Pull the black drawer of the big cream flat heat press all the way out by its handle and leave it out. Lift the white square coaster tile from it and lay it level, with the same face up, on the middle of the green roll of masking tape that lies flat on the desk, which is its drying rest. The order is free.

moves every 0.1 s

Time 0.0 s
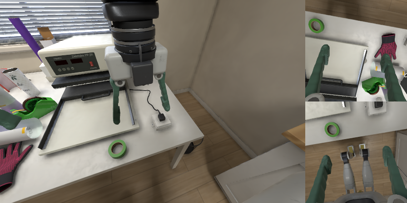C545 R492558295500600500595500531124e563476311 L403553278500600500405500470124e373465210

L500500500500500500460
R506500497e506497498 L498503502504501500460
R515500491e516493496 L494507505509503500460
R524500484e523494497 L490510507515506500460
R532499479e527499501 L487513510521508501460
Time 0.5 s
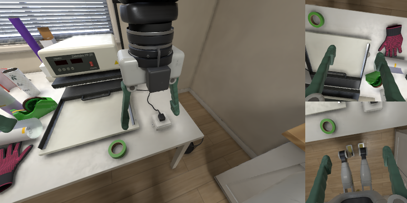C545 R500558290500600500595500531124e569475310 L399557281500599517403504476090e367470204

R531500480 L486515512523508501460
R523500486 L486515513524508500460
R513500492 L486514512523508500468
R504500497 L487513511521508501500
L489512510520507501500
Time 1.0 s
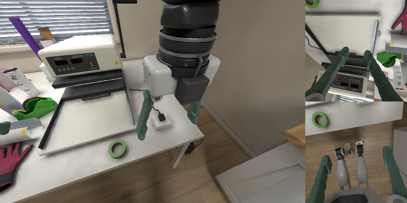C545 R509558284500600500595500531124e578475310 L392565288506583556401510495036e348495185

L490510509518506501500
L490510508517506501500
L491510508516506500500
L492510508515506500500
L492509508515505500500
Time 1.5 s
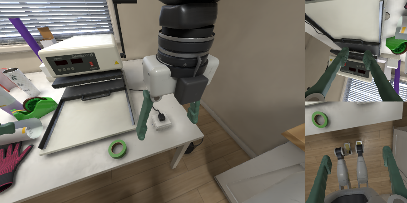C545 R509558284500600500595500531124e578475310 L387570293514562578401509510036e340532171

L492508507515505501500e509573479
L492509508516506501500e517573478
L492510509517506500500e524572478
L491510511519506500500e531572480
L493511514521507501500e535569485
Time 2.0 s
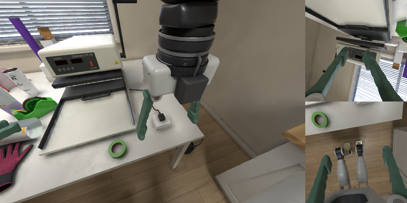C545 R509558284500600500595500531124e578475310 L383575298523534591403504524036e350572160

L495513519518508503500e527551497
L496516525510509507500
L500515527503508510500
L503511522498506509500
L505507517495504508500
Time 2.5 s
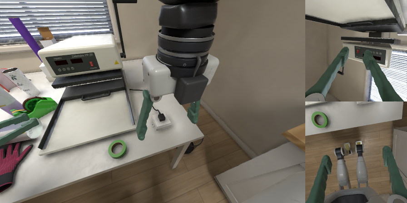C545 R509558284500600500595500531124e578475310 L383582310533527590408488537036e352582166

L505505516494503508500
L506505516495503508500e484478525
L505506515495503508500e486480524
L505506514495503508500e490487526
L505504513495503507500
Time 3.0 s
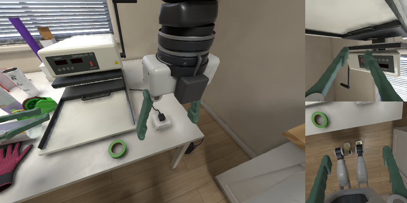C545 R509558284500600500595500531124e578475310 L386585319533541585413478544036e344571180

L505503513495503506500
L506504514495503507500
L506504515495503507500
L508504516494503508500
L509505519493504510500
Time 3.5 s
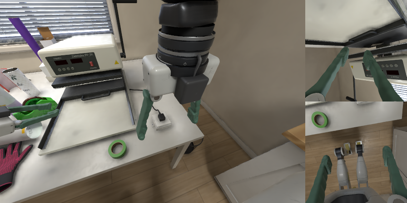C545 R509558284500600500595500531124e578475310 L390587327531553579419471552036e344573199

L510506521493505510500
L510507522492505510500
L510507525491505513500
L512507529490506515500
L513508530490506515500
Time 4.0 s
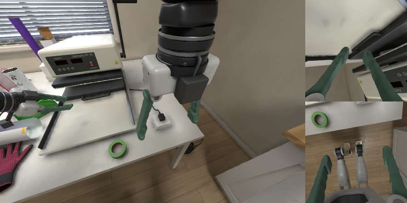C545 R509558284500600500595500531124e578475310 L396591341525572565434463565036e350569229

L513508530490506515500e521473557
L513507529490506515500e520462551
L514507530490506515500e523454549
L514508532489506516500e532450551
L513508533489507517500e541451551
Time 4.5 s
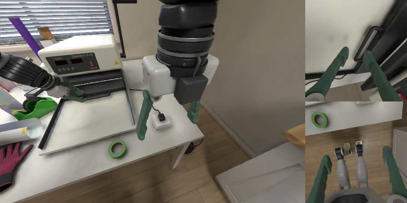C545 R509558284500600500595500531124e578475310 L403596359509588547454461580036e364548258

L513508532490507516500e546455545
L513508530490506515500e554460541
L510505525492505513500e553467534
L509504520494504510500e548477526
L506503512497502506500e530488514
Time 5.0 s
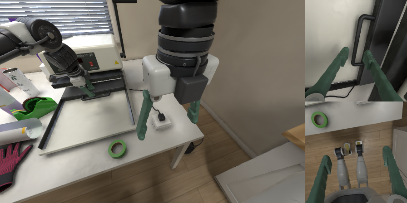C545 R509558284500600500595500531124e577475310 L408599372491594533472466590036e391528279

hold
L500501501
hold
hold
L499510501
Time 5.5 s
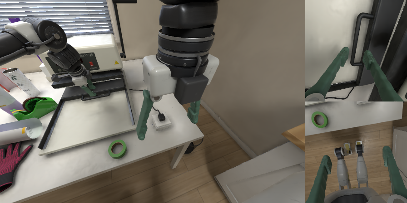C545 R509558284500600500595500531124e578475310 L409600373490594533472465590036e394527280

L497519503e500504501
L495525504
L496525505
L497524506
L498520507
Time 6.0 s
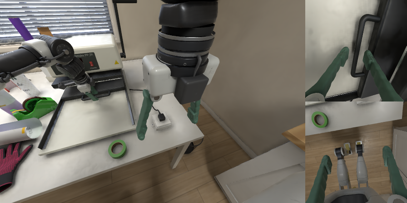C545 R509558284500600500595500531124e578475310 L407613376490594533472466590036e396532281

L499516506
L499512504
L499506502
hold
hold
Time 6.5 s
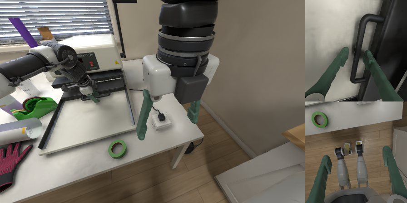C545 R509558284500600500595500531124e578475310 L406617377490594533472466590036e398535282

L500500500500499500464
hold
hold
hold
hold
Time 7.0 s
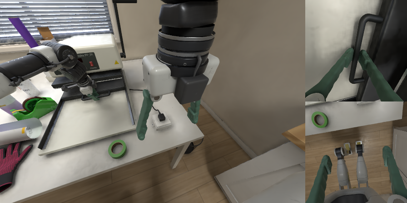C545 R509558284500600500595500531124e578475310 L406617377490594533471465589013e398535282

hold
hold
hold
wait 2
L505500486
L510501472
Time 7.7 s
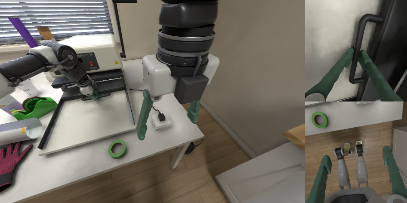C545 R509558284500600500595500531124e578475310 L406617376489594534471465589012e396535281

L514501458
L517500450
L518500447
L518500446e474490482
L519500445e481475485
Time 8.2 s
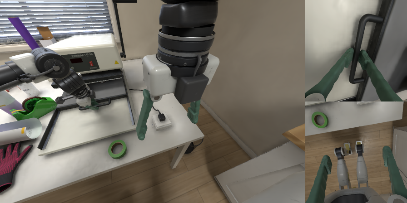C545 R509558284500600500595500531124e578475310 L414617354489593535471464588012e379535271

L519500443e485469486
L520500443e490468488
L520500443e494465489
Re500500500 L520500443e500464491
L519500442e501473493
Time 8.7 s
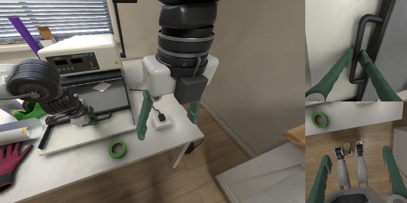C545 R509558284500600500595500531124e578475310 L422617327489593535471464589012e374518265

L519500443e501485496
R501499498 L519500445e504487499
L516500453e510481501
L513500460e509484501
L511500468e508490502
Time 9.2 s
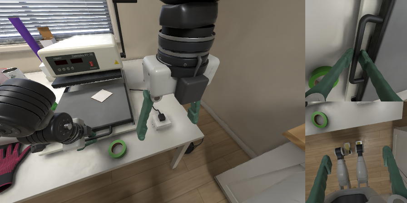C545 R509558284500600500595500531124e578475310 L429617304489593534471464589012e376509264

L509500473
L507500481
hold
hold
L505500485497501499524
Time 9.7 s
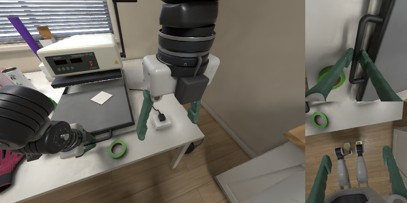C545 R509558284500600500595500531124e578475309 L430617300489593535471464588012e378508264

hold
hold
hold
L503499492499501500500
hold
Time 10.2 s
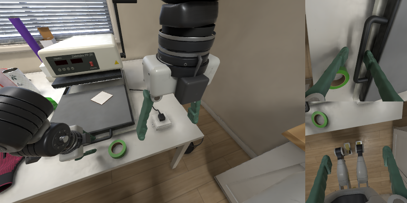C545 R509558284500600500595500531124e578475310 L431617298489594533471465589038e378508265

hold
L501490498
L501478499500501500540
L500469502500503501540
L499467505500507502540
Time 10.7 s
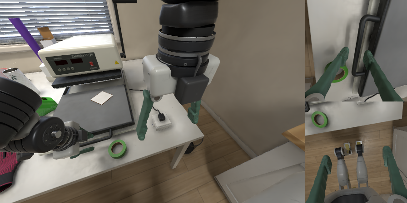C545 R509558284500600500595500531124e578475310 L431609298490594533474465590037e377502262

L496476513501515505540e495485487
L493489522502522508540e495496493
L492496527503525509540e491504495
L492497528503526509540e489506494
L492497527503526509500e488507493
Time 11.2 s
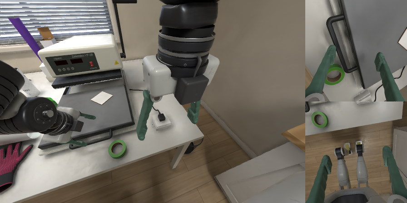C545 R509558284500600500595500531124e578475310 L428602309492591540515461591104e373500257

L492497526503526509500e487508492
L492497527503527509500e487507491
L493497527503527509500
L493496527503526509500
L493496526503526508500
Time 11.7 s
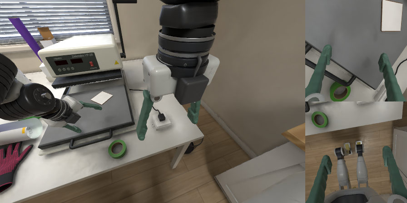C545 R509558284500600500595500531124e578475310 L424600324498588547563464569115e367504254

L493497526503527508500
L493497526503527509500e493504494
L493496527504526509500e496502496
L493496527503526509500e497503498
L493497526503526509500e498504500
